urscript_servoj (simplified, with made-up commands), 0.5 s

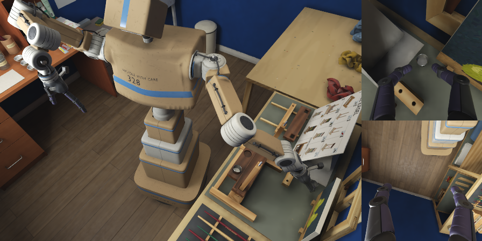R joints 147 27 -113 105 -84 48 70, 338 -232 402, 0 0 -100, 0 100 0, 126, tips 0 -74 146, 0 74 147. L joints 88 27 124 80 21 5 2, 189 774 77, -23 55 -81, 92 39 0, 42, tips 0 30 146, 0 -29 147. Torso joints 506. Base. Camera 773 457 1100, -56 -26 -79, -34 94 -6
right: servoj([2.5716, 0.4737, -1.9777, 1.8358, -1.4599, 0.8430, 1.2284])
right: rq_move(0)
right: set_thumb([0.000, -0.074, 0.146])
right: set_index([0.000, 0.074, 0.147])
left: servoj([1.5393, 0.4740, 2.1608, 1.3906, 0.3700, 0.0830, 0.0356])
left: rq_move(170)
left: set_thumb([0.000, 0.030, 0.146])
left: set_index([0.000, -0.029, 0.147])
set_torso([0.506])
set_base([0.000, 0.000, 0.0000])

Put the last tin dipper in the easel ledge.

right: servoj([2.5715, 0.4718, -1.9770, 1.8354, -1.4599, 0.8435, 1.2296])
left: servoj([1.4600, 0.5454, 2.2088, 1.2548, 0.3690, 0.1153, 0.0606])
left: set_thumb([0.000, 0.030, 0.147])
set_base([0.000, 0.000, -0.0001])
